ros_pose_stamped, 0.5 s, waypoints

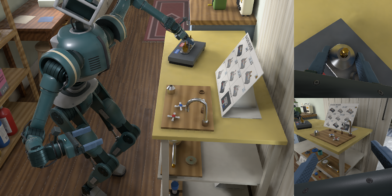R 333 -399 183, 52 85 -7, 84 -50 23, 110. L 355 692 89, 55 45 -70, 63 -78 -1, 53. Base. Camera 899 -1010 952, -37 71 -60, 90 44 -5
right_pose: {position: {x: 0.3334, y: -0.3986, z: 0.1826}, orientation: {x: -0.594, y: -0.427, z: -0.629, w: 0.263}}
right_gripper: {position: 0.1100}
left_pose: {position: {x: 0.3552, y: 0.6921, z: 0.0886}, orientation: {x: -0.871, y: -0.307, z: -0.362, w: 0.130}}
left_gripper: {position: 0.0530}
base: {forward: 0.0000, left: 0.0000, turn_left: 0.000}

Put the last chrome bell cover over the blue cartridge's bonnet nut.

left_pose: {position: {x: 0.3564, y: 0.6723, z: 0.1605}, orientation: {x: -0.893, y: -0.227, z: -0.375, w: 0.099}}
